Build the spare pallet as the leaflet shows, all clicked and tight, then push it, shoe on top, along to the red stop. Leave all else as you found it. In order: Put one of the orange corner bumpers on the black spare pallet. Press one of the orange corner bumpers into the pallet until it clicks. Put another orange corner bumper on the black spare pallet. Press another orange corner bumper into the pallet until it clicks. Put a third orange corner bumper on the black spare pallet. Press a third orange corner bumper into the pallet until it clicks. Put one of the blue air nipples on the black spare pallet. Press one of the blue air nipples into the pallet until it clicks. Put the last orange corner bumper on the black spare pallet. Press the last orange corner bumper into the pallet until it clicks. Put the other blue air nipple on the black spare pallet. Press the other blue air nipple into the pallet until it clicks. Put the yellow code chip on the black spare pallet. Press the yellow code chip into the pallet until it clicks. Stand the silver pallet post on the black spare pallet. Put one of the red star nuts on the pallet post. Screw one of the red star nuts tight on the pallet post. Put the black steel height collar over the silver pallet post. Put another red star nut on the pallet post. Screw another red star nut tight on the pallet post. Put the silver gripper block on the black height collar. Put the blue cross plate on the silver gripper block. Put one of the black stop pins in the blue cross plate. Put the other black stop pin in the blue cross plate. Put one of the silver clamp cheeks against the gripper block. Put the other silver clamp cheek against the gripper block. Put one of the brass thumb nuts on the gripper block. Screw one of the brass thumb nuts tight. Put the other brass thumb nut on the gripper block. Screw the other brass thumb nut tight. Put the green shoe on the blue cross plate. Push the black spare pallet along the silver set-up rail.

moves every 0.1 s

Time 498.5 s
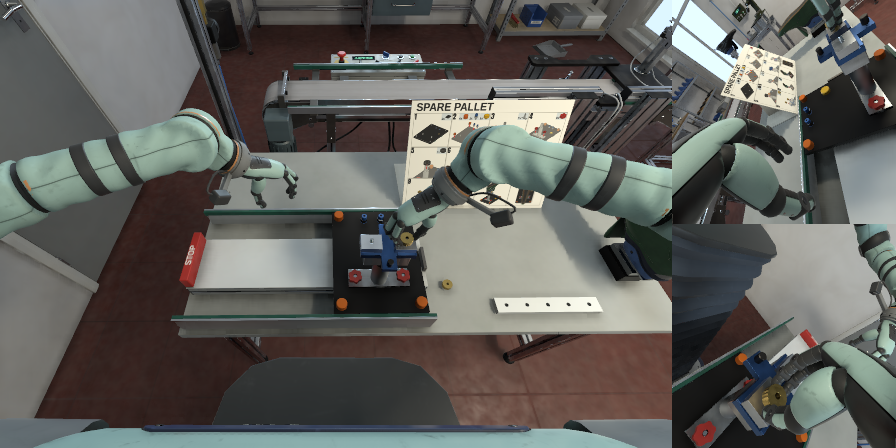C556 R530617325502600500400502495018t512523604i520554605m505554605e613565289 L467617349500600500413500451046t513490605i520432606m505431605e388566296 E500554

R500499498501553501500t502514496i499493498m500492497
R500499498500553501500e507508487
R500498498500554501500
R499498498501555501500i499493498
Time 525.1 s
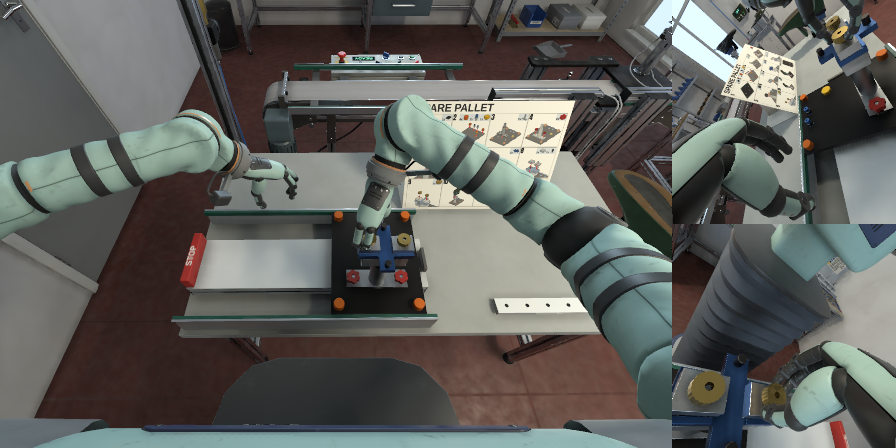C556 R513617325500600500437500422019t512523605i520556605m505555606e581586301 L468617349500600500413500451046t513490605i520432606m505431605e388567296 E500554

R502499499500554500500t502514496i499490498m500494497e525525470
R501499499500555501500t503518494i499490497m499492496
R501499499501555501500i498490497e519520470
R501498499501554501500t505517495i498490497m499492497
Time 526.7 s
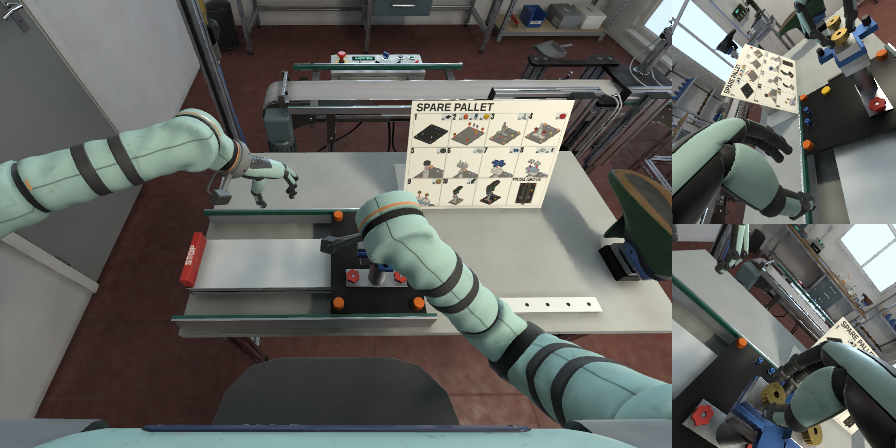C556 R513616325500600500511500599016t512525605i521554606m506553604e564616274 L467617349500600500413500451046t513490605i520432606m505431605e388566296 E500554

R499498499500495500500t501505499i499497499m500499499
R499499500500476500500t500499500i500501500m500501500
R500499500500456500500t500499500i500501500m500501500e566466525
R501499499500447500500t500499500i500502500m500502500
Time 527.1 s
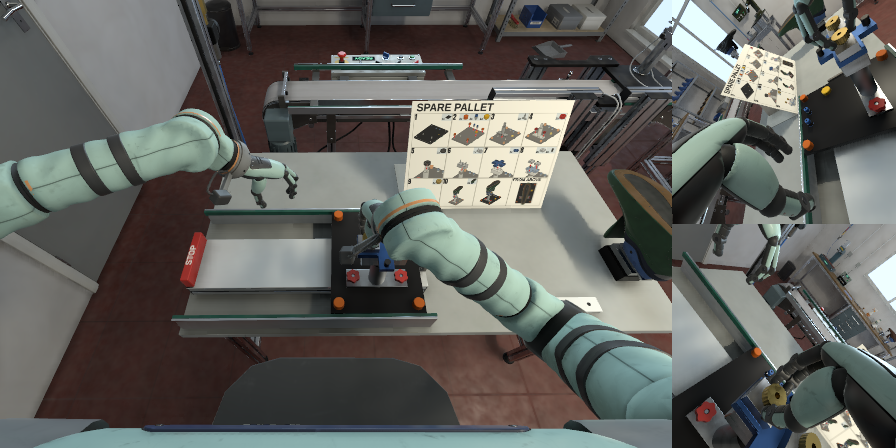C556 R513617325501600500475500597020t512522605i521555606m505554605e581608281 L468617349500600500413500451046t513490605i520432606m505431605e388566296 E500554

R501498499500445500500t500499500i500503500m500502500
R501497499500445501500t500495500i500506500m500506500e531477504
R500497499499446501500t500494499i500506499m500507500
R500498500499446501500t500496499i499504499m500505500e506483513
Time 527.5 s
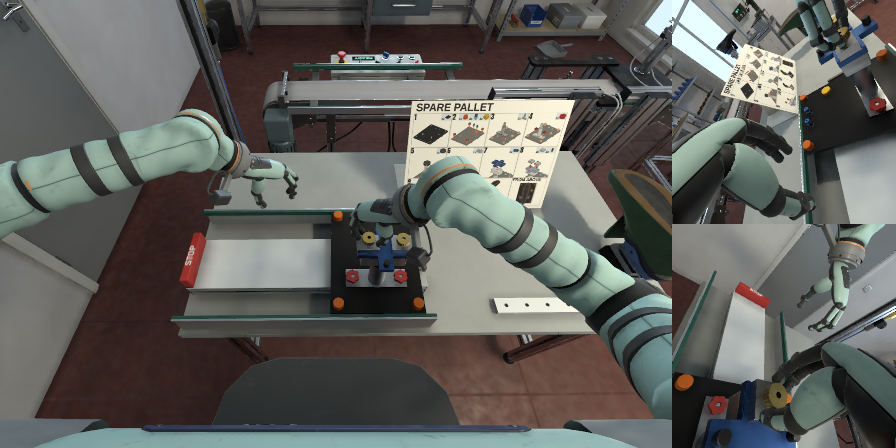C556 R513617325502600500411501546028t512519605i521560606m505560605e595597285 L467617349500600500413500451046t513490605i520432606m505431605e388566296 E500554

R500499500499446501500t500498500
R500498500499446501500e487485523
R500498500499446501500
R499498499500446500500
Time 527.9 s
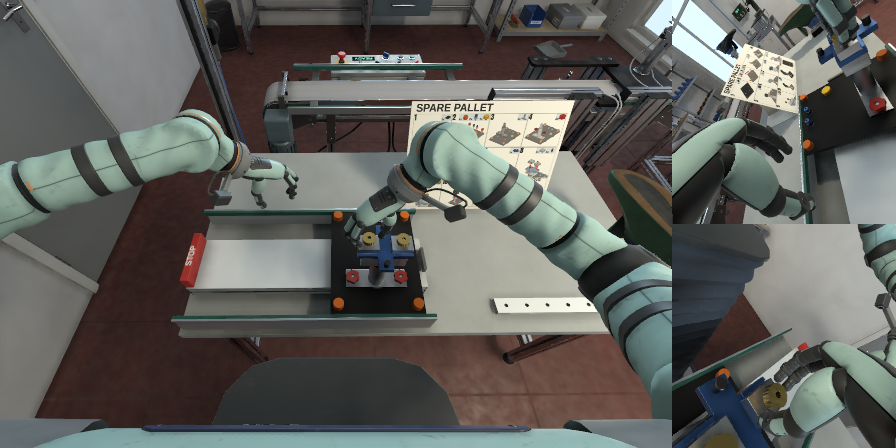C556 R513617325500600500406500466032t512517605i520562605m505562605e590590294 L467617349500600500413500451046t513490605i520432606m505431605e388567296 E500554

R500498498500445500500t501504500i500498500m500498500e471480530
R500498498499445500500t501506500i500496501m500496501
R499498499500450500500
R500498499500470499500t500505500i500495500m500495500
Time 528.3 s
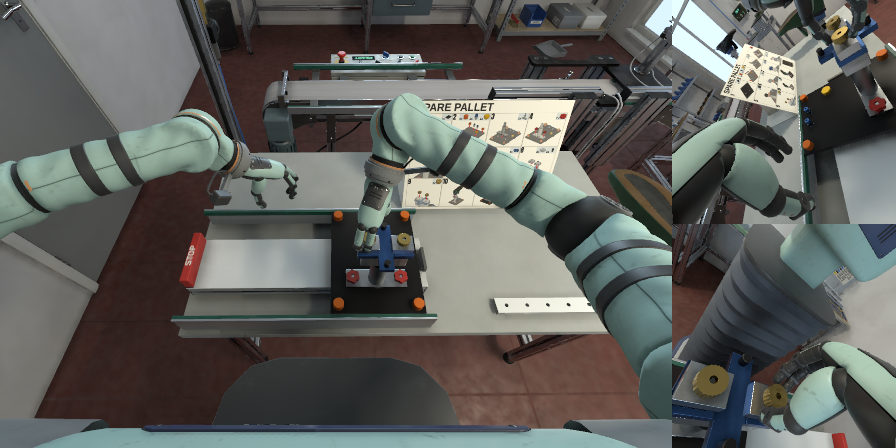C556 R513617325499600500460500408025t513521605i520559606m505559606e578580306 L467617349500600500413500451046t513490605i520432606m505431605e388566296 E500554

R500498499500495499500t500505500i500493500m500494500
R501498499500523500500t500499500i500493500m500494500
R502499498500544500500t500499500i500499500m500495500e525522479
R502499498500552500500t501505499i499497499m500498499
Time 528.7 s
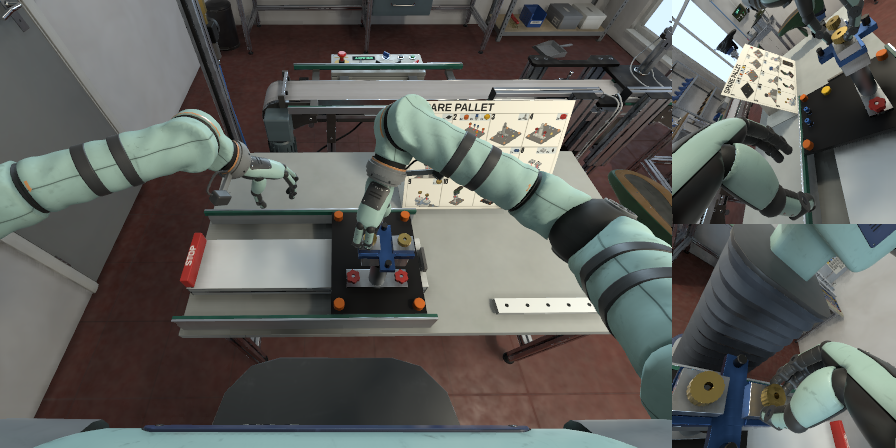C556 R513616325501600500437500422020t512521605i520554606m505554606e583584302 L468617349500600500413500451046t513490605i520432606m505431605e388566296 E500554

R502499499501554500500t502514497i499495498m500496498e528523471
R501499500501554501500t502519495i499491497m499492496
R501499500500554501500t502518494m499490495e522517471
R501499499500554501500i498490497
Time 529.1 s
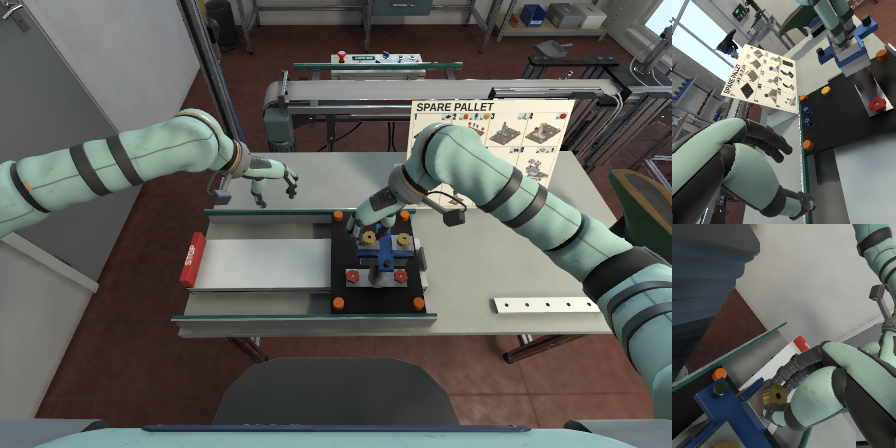C556 R513616325501600500400501494016t513525605i521554605m505554605e594592290 L467617349500600500413500451046t513490605i520432606m505431605e388566296 E500554

R500499499501554501500m500490496e509515479
R500499499501554501500
R500498499501554500500e489517491
R501498499500554500500
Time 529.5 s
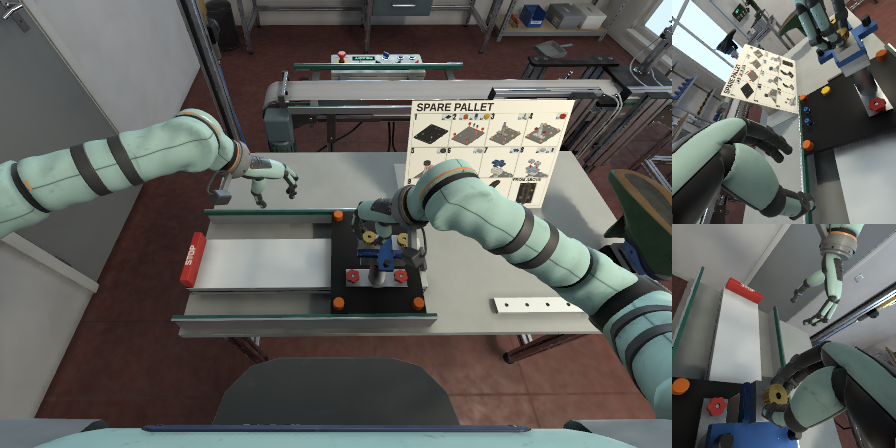C556 R513617325501600500428501570016t513525604i520554605m505554605e594598284 L467617349500600500413500451046t513490605i520432606m505431605e388566296 E500554

R501499499500555501500e466522499
R501499499501555500500
R501498499501550499500e436535485
R500498499501531499500
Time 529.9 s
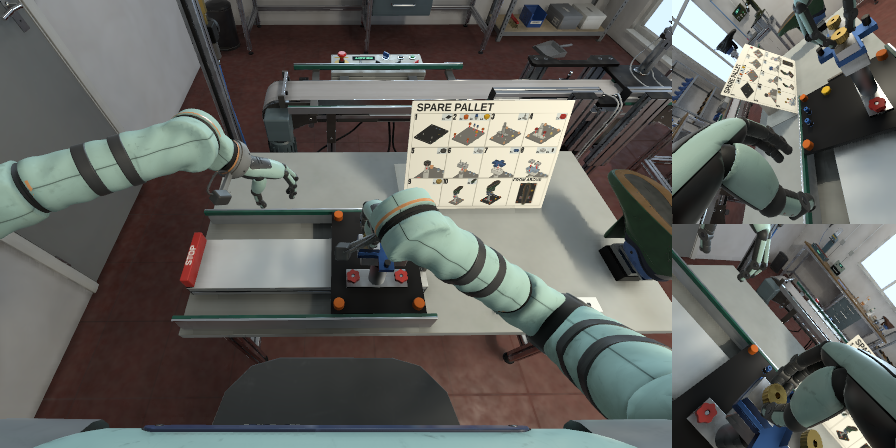C556 R513617325499600499501501600016t514524604i520554606m505553605e574611281 L468617349500600500413500451046t513490605i520432606m505431605e388566296 E500554

R501498499
hold
R502498499501500499500t500515496i499492498m500492497
R501498499t500513497m500493498
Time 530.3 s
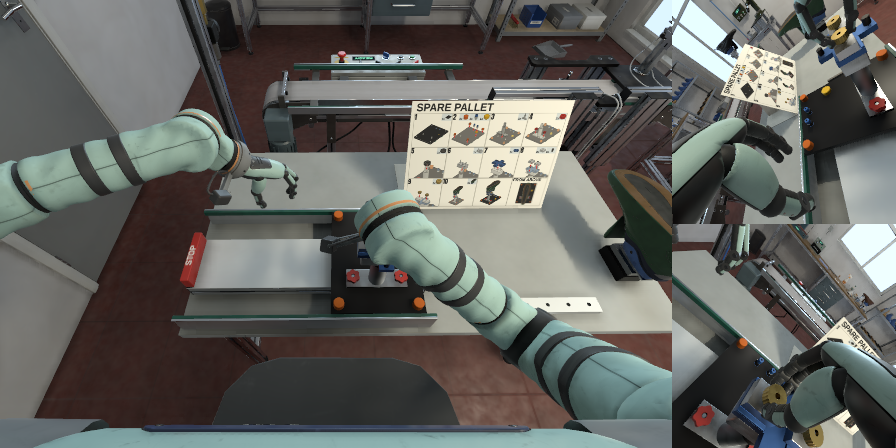C556 R513617325500600500510500599016t513524604i520553605m505553605e569613278 L468617349500600500413500451046t513490605i520432606m505431605e388566296 E500554

Rt500515495m500493497
Rt500513497i499493498m499494498
R501498499500499500500t500504499i500498499m500498499
R501498499500495500500t500499500i500501500m500501500
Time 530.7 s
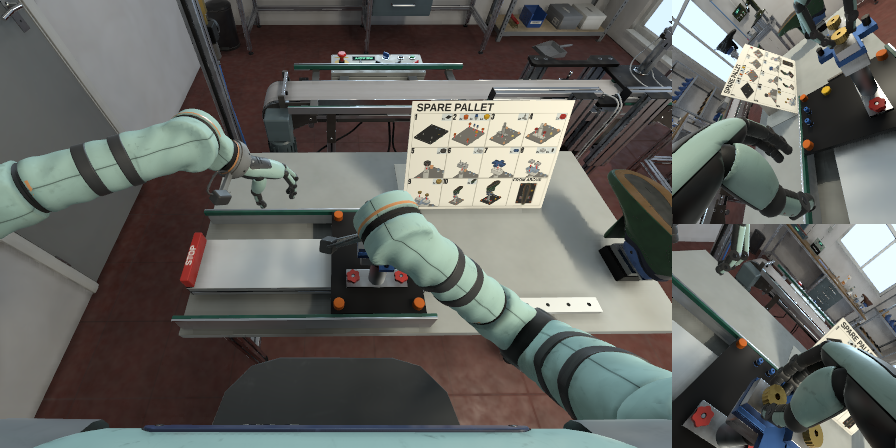C556 R513616325500600500510500599017t513523605i520553606m505554606e569613279 L468617349500600500413500451046t513490605i520432606m505431605e388566296 E500554

R501499499500476500500t500499500i500502500
R501499499499456500500t500499500i499502500m500502500e563461522
R502498499499447500500t500498500i500503500m500502500
R502497499500445501500t500495500i500506500m500506500
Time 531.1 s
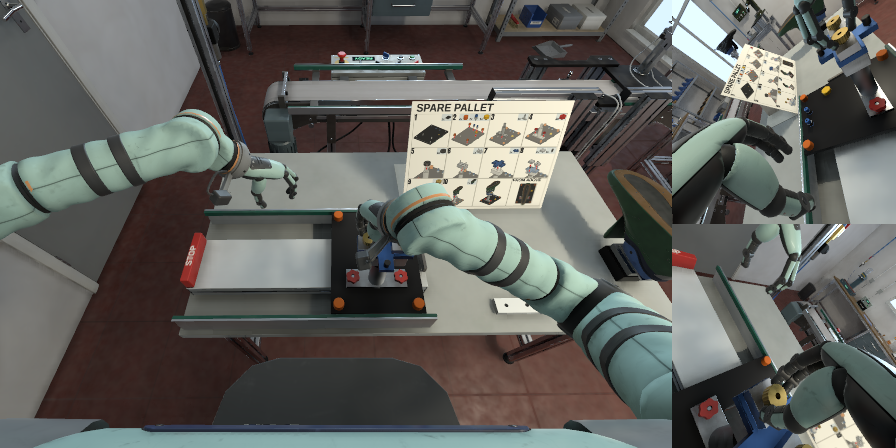C556 R513617325502600500456501590022t513521605i520556606m506556606e589601285 L467617349500600500413500451046t513490605i520432606m505431605e388567296 E500554

R501498499500445501500t500495500i500506500e530478501
R500498499499446501500
R500498499499446501500t500499500e506484511
R500497500499446501500
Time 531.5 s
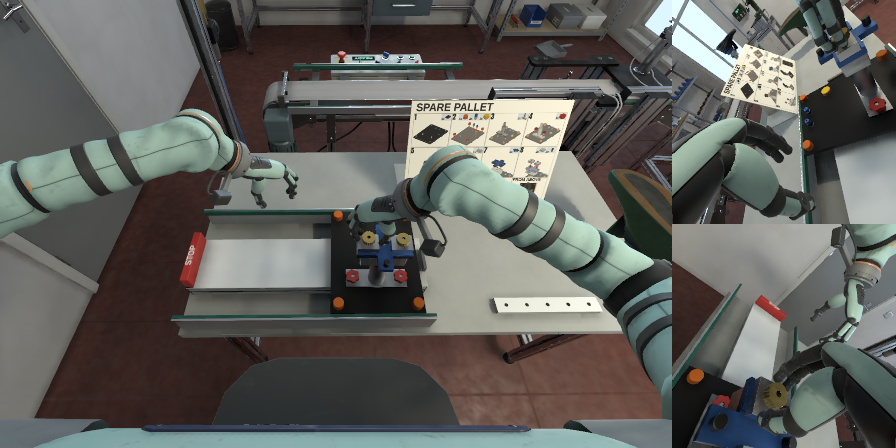C556 R513617325502600501404502527032t513517605i520562606m506561606e598591288 L467617349500600500413500451046t513490605i520432606m505431605e388566296 E500554

R499498500499446501500e485487522
R499498500499446501500
R500498499499446501500i500499500
R500498499499445500500t500504500i500496500m500496500
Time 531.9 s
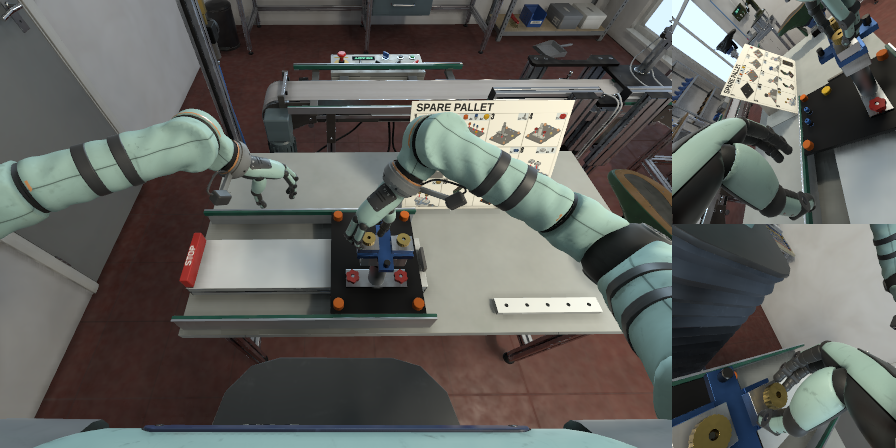C556 R513617325500600501415501447032t513517605i520562606m506561606e590584298 L467617349500600500413500451046t513490605i520432606m505431605e388566296 E500554

R499498498500445500500t500507500i500494500m500494500e464481528
R499498498500450500500i500493500m500494500
R499498499500470499500t500506499i500493499m500493499
R500498499500495499500t500505499i500493499m500498499
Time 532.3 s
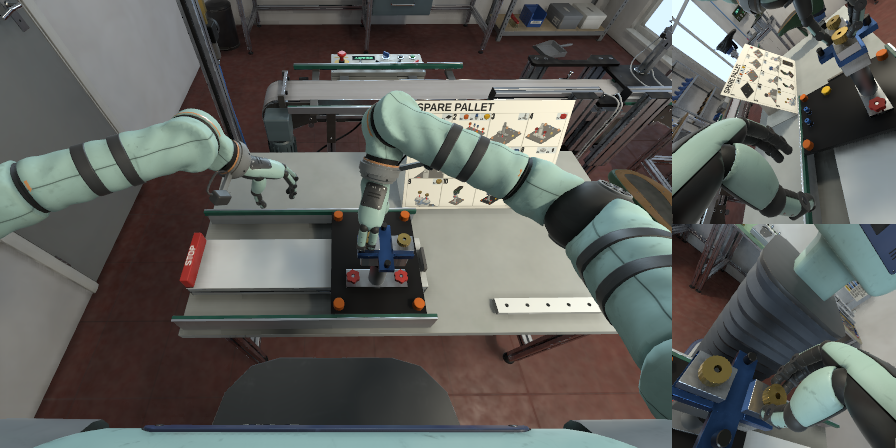C556 R513616325500600500467500406020t513523605i520555606m506556606e578577308 L468617349500600500413500451046t513490605i520432606m505431605e388566295 E500554

R501498498500523500500t500504499i500497499m500497499
R502498499500544500500t500510498i499495499m500495498e526519480
R502499499500552500500t501516495i498493498m499493497
R501499499500554501500t502517495i498492498m499492497
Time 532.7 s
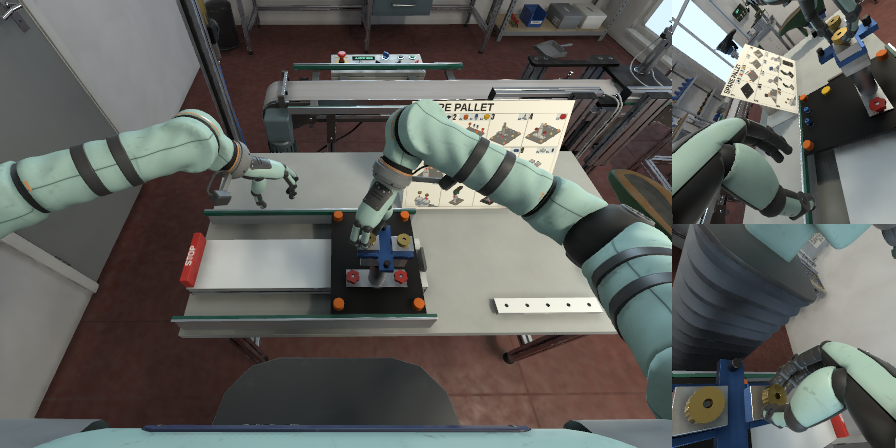C556 R513617325501600500422501437017t512524605i520554606m506555605e587583300 L467617349500600500413500451046t513490605i520432606m505431605e388566296 E500554

R501499499500554501500t503517494i498492497e528517472
R501498499501554501500m500492497
R500498499501554500500i499491497e518513477
R500499499500554501500
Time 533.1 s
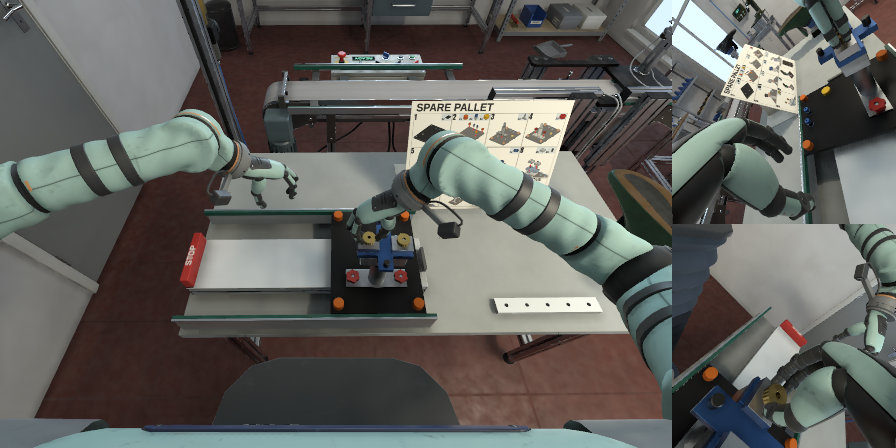C556 R513617325501600500401501515016t512525604i520554605m505554605e597589290 L467617349500600500413500451046t513490605i520432606m505431605e388566296 E500554

R500499499500554501500e500514487
R500498499501554500500
R500498499501554500500e478519499
R500498499501554500500
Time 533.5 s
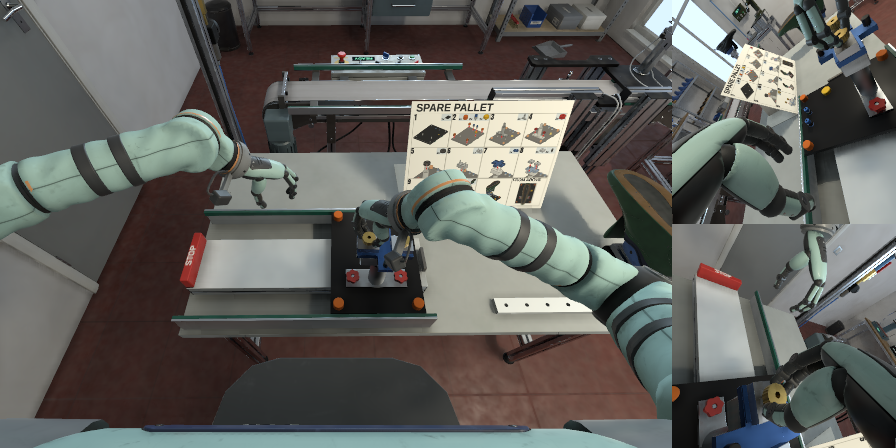C556 R513617325501600499436501577016t513525604i521554605m505554605e593596286 L467617349500600500413500451046t513490605i520432606m505431605e388567296 E500554

R500498499501553500500
R500498499501550500500
R500498500501531499500
R500498500501511499500
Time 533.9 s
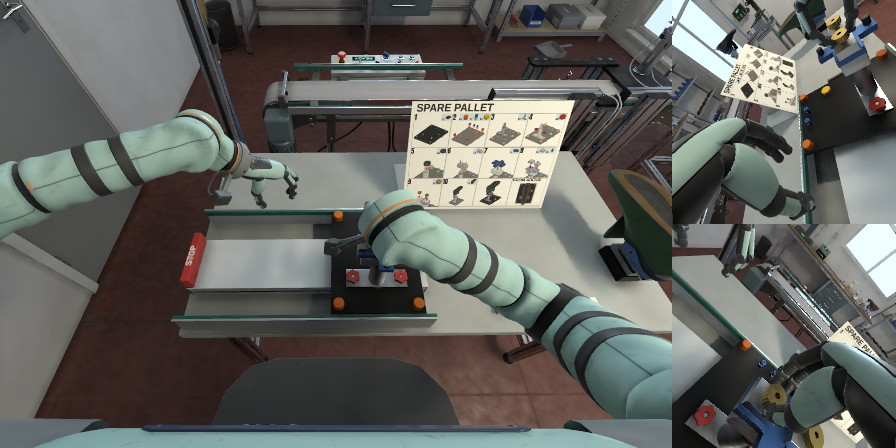C556 R513617325499600500509500600016t512525604i521553605m505554605e576607285 L468617349500600500413500451046t513490605i520432606m505431605e388567296 E500554

hold
Rt504517495
Rt503514496i498493498m500494498
R501498499500499499500t501505499i499498499m500498499
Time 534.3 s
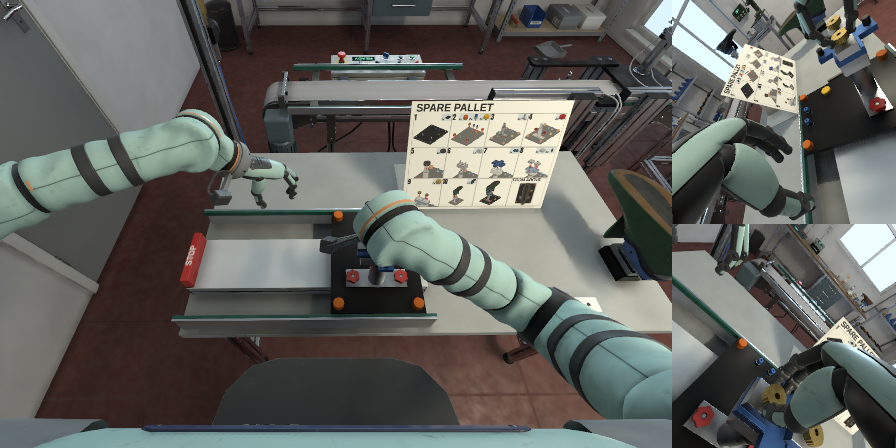C556 R513617325500600500511500599016t513524604i521553605m505554605e574608284 L467617349500600500413500451046t513490605i520432606m505431605e388567296 E500554

R501498499500496499500t499500500i500501500m500501500
R501499499500478500500t499499500i500501500m500502500e529483509
R501499499499457500500t499499500i500502500m500502500
R501498499500448500500t499498500i500502500m500502500
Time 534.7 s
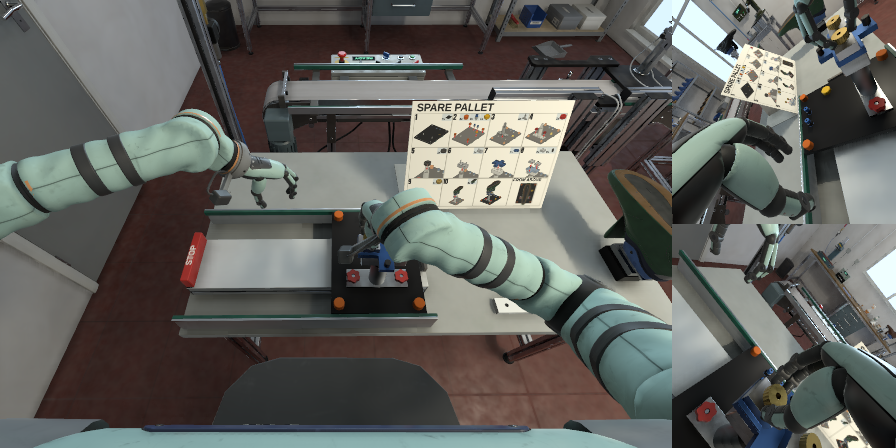C556 R513617325501600500487500599020t512522605i521555605m505555605e586601287 L468617349500600500413500451046t513490605i520432606m505431605e388567296 E500554

R501498499500445501500t500495500i500505500m500505500
R501498499500445501500t500495500i500506500m500505500
R501498499500445501500e518481502
R500498499499446501500i499502500m500502500
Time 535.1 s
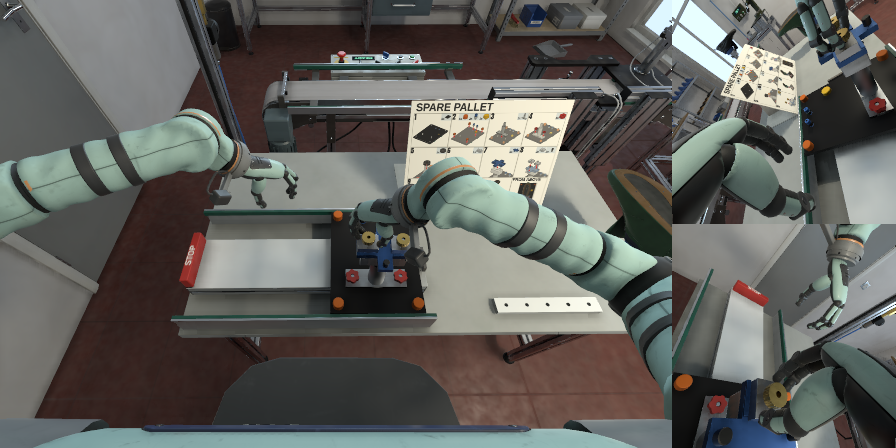C556 R513617325502600500418501557029t512518605i521560605m505560605e599590288 L467617349500600500413500451046t513490605i520432606m505431605e388566296 E500554

R499498500499446501500e495486515
R500498500499446501500t501500500
R500498500499446501500e478489524
R500498499499446500500
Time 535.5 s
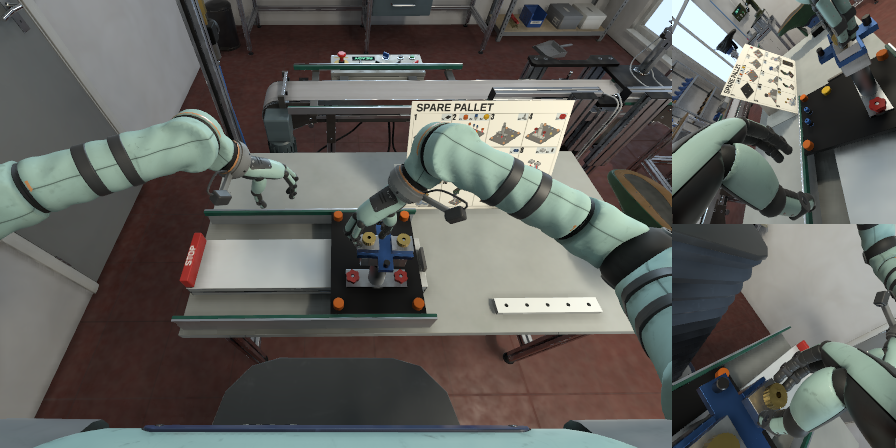C556 R513617325501600501405501468031t513517605i520562605m505561605e594584296 L467617349500600500413500451046t513490605i520432606m505431605e388566296 E500554

R499498498499445500500t500503500i500498500m500497500
R499498498500445500500t500505500i500495500m500495500
R499498499500448500500t500505500m500495500
R500498499500468499500t500505500i500495500m500495500
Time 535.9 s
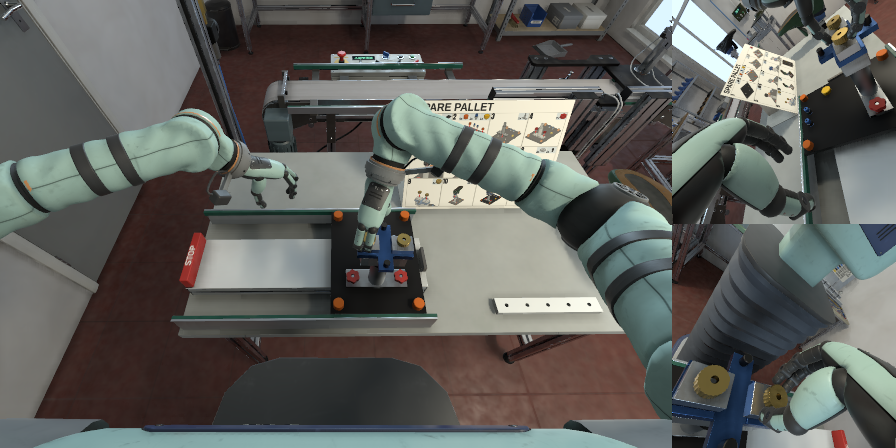C556 R513616325500600500459500409024t513521605i520558605m505557605e580576307 L467617349500600500413500451046t513490605i520432606m505431605e388566296 E500554

R500498499500493499500t500505500i500495500m500495500
R501499498500520500500t500502500i500495500m500494500e511510491
R502499498500542500500i500499499m500498499
R502499499500551500500t501509498i499497499m500497498
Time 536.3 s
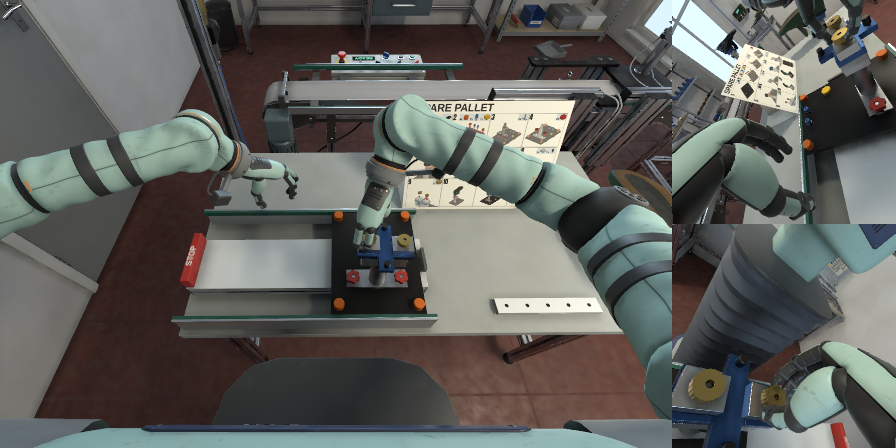C556 R513617325501600500438501421019t512522605i520554606m505554606e584579304 L468617349500600500413500451046t513490605i520432606m505431605e388566296 E500554

R502499499500554501500t502516495i499495498m500494497e532519473
R501499499501554501500t503518494i499493498m500492496
R500499499500554501500t503516495i499492498
R500499499500554501500i499491498m499490496e520511478
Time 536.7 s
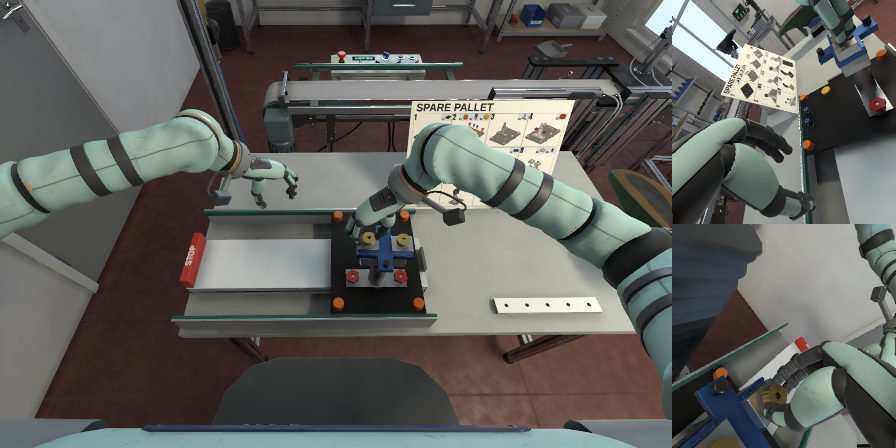C556 R513617325501600500400501493017t513525604i520554605m506555605e597585293 L467617349500600500413500451046t513490605i520432606m505431605e388566296 E500554

R500498499501554501500t502516495
R500498499501554501500e502514487
R500499499500554501500
R500499499500554500500
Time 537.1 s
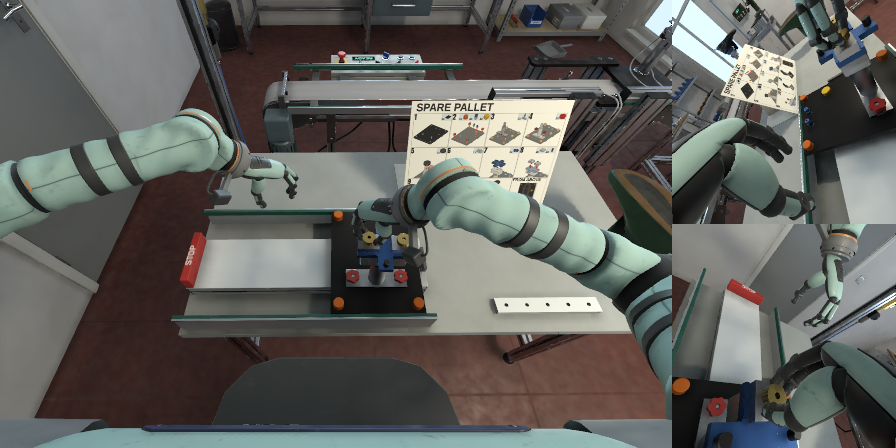C556 R513617325500600500421501561016t513525604i521554605m505554605e598590288 L467617349500600500413500451046t513490605i520432606m505431605e388566296 E500554

R500499499501554500500e468522505
R500499499501552500500
R501499499500550499500
R501498499501534499500
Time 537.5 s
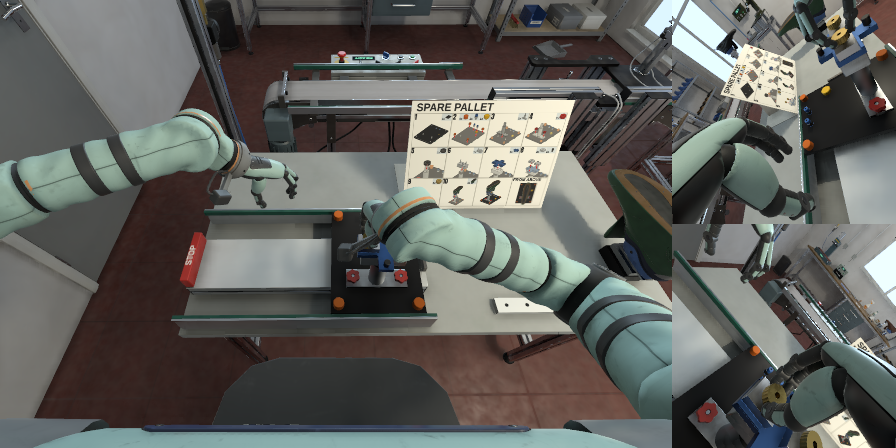C556 R513617325499600499490501599016t513525604i521554605m505554605e582601289 L467617349500600500413500451046t513490605i520432606m505431605e388566296 E500554

R500498499501513499500
hold
hold
R501498499500499499500t502515495m500493497
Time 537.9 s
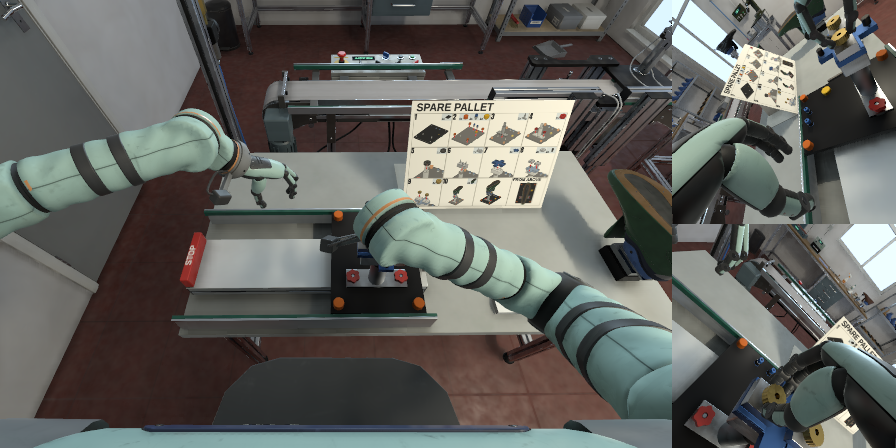C556 R513616325499600500511500599016t513524604i521554605m505553605e577604288 L467617349500600500413500451046t513490605i520432606m505431605e388566296 E500554

R501499499500495499500t501507498i499497499m500497499
R501499499500478499500t500499500i500501500m500501500
R501499499500460500500
R501499499500450501500t499499500i500502500m500502500
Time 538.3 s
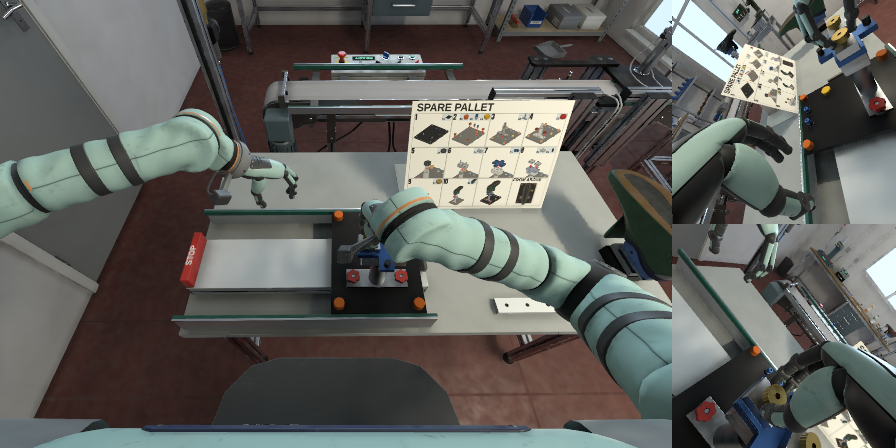C556 R513617325501600500479501598019t514523605i521555606m505555605e588597290 L468617349500600500413500451046t513490605i520432606m505431605e388566296 E500554

R501498499500446501500t499498500i500502500m500502500
R501498499500445501500t499496500i500504500m500504500
R500498499500445501500t500494500i500507500m500506500e519480500
R500498500500446501500t500496500i499505500
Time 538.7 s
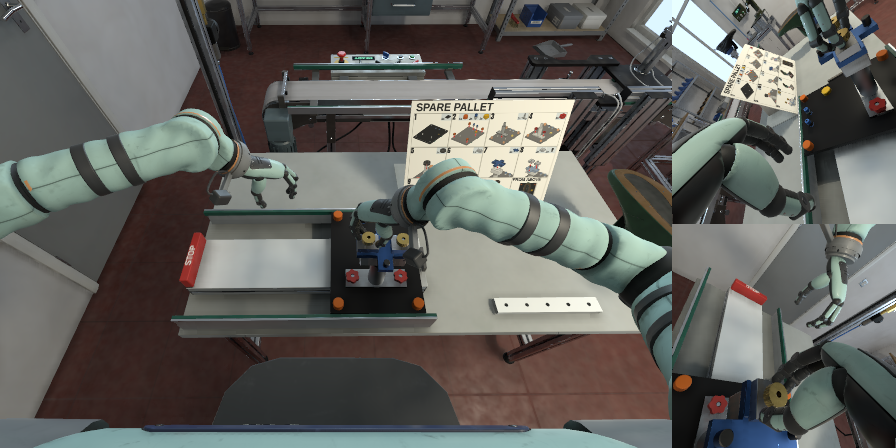C556 R513617325502600500413501550027t513519605i521559606m505559605e600586289 L467617349500600500413500451046t513490605i520432606m505431605e388566296 E500554

R500498500499446501500e496486513
R500498500499446501500i499500500
R499498499499446501500e477491523
R499498499499446500500
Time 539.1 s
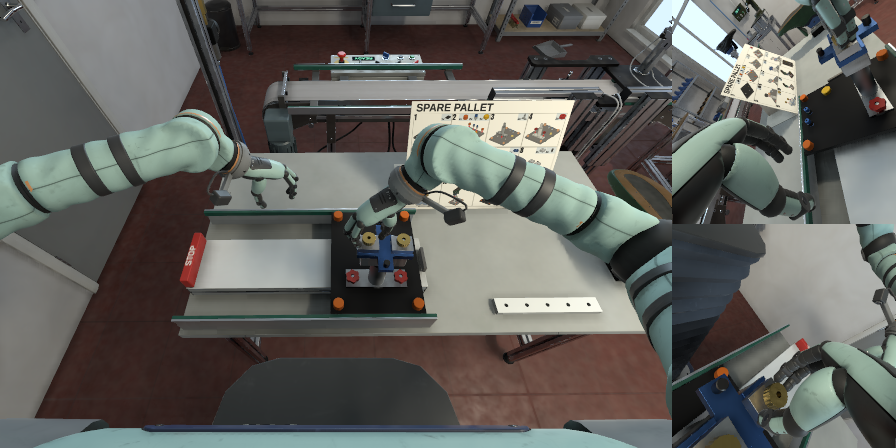C556 R513617325501600501405501470032t513517605i520562606m505562605e595581297 L467617349500600500413500451046t513490605i520432606m505431605e388567296 E500554

R499498499499445500500t500502500i500497500m501498500
R499497498500445500500t500506500i500494500m501495500
R500497498500447500500i500494500
R500498499500465499500t500505500i500494500m500495500
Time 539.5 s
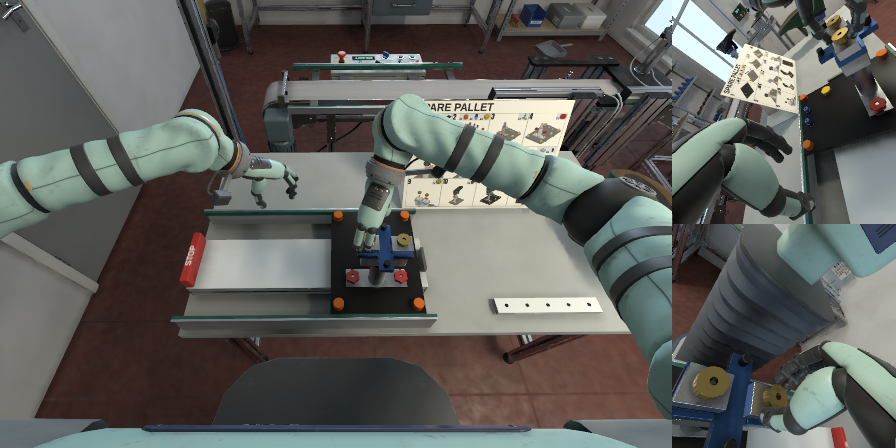C556 R513617325500600501458500409023t513521605i520557606m506558605e581574308 L467617349500600500413500451046t513490605i520432606m505431605e388566296 E500554

R500498499500490499500t500505500i500494500m500495500
R501499498500518500500i500498500m500495500e510509493
R501499498500541500500t500499500i500499499m500495500
R502499499500551500500t500507498i499495498m500498499
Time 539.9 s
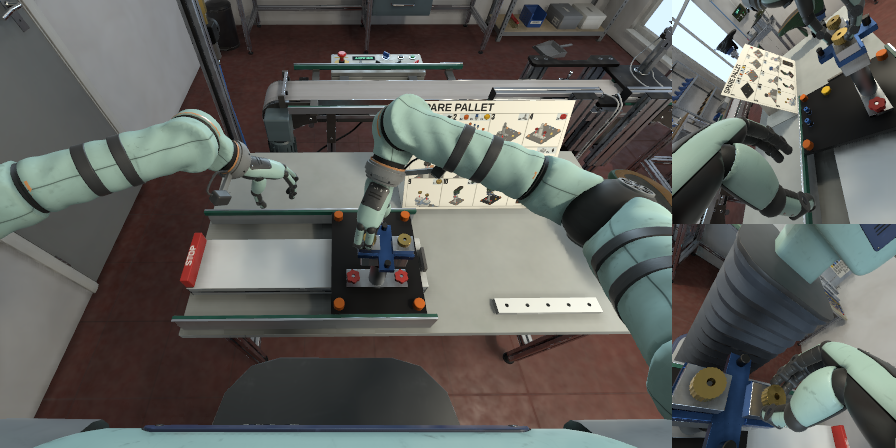C556 R513616325501600500440501420019t512522605i520555606m506554606e585576305 L468617349500600500413500451046t513490605i520432606m505431605e388566296 E500554

R502499499500554501500t502514496i499492498m499496498
R501499499500554501500t503520494i499490497m499493496e532514473
R501499499500554501500t503518494m499492496
R501499499501554501500i498490497e522508478
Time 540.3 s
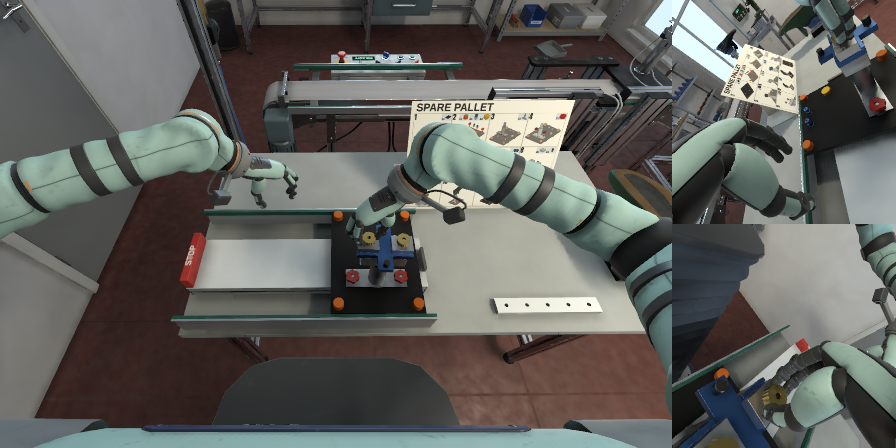C556 R513617325501600500400501491016t512525604i521554605m505554605e598581295 L467617349500600500413500451046t513490605i520432606m505431605e388566296 E500554

R501499499501554501500m500492497
R500498499500554501500i498489497e503513488
R500499499500554501500
R500499499501554500500
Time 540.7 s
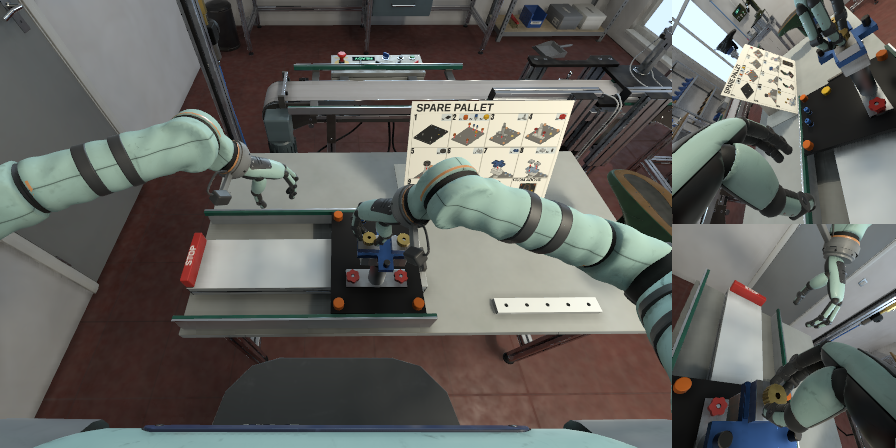C556 R513617325500600499426501567016t512525604i521554606m505555605e600587290 L467617349500600500413500451046t513490605i520432606m505431605e388567296 E500554

R500498499501554500500
R500498499501553500500e460524508
R501499499500552499500
R500498499501536499500
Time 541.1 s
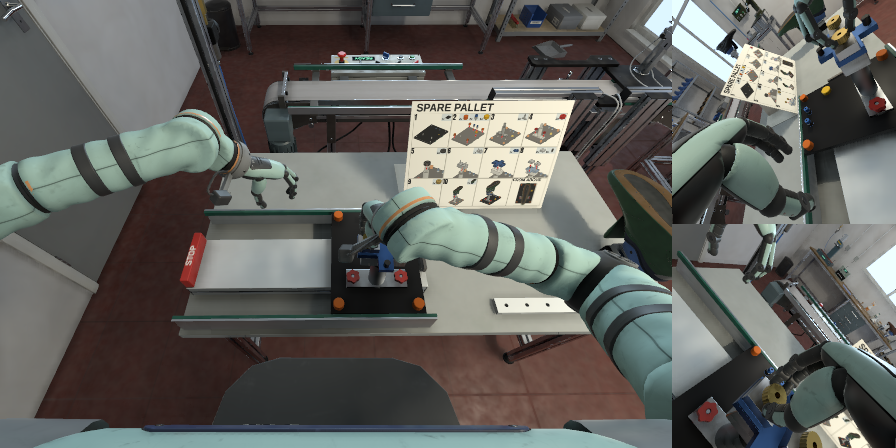C556 R513617325499600499498501600016t513525604i521554606m506554605e584597292 L467617349500600500413500451046t513490605i520432606m505431605e388566296 E500554

R500498499502514499500
R501498499501503499500t504517495
Ri498490497
Rt504512497i498492498m500495498
